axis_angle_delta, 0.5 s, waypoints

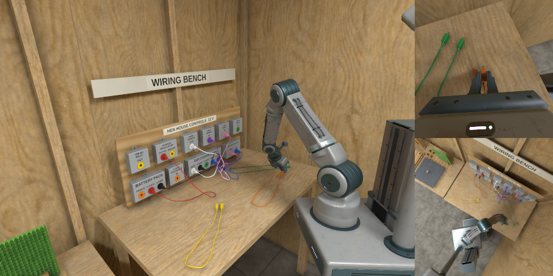R 134 -478 47, -46 -35 -82, -59 80 -1, 12. Base. Camera 445 765 658, 9 -95 -31, -100 -8 -5

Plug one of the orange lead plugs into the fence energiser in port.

position: 12.9 6.0 14.3; rotation: -0.02 -0.01 1.00 17.1; gripper: 0.0
base: 0.0 0.0 0.0
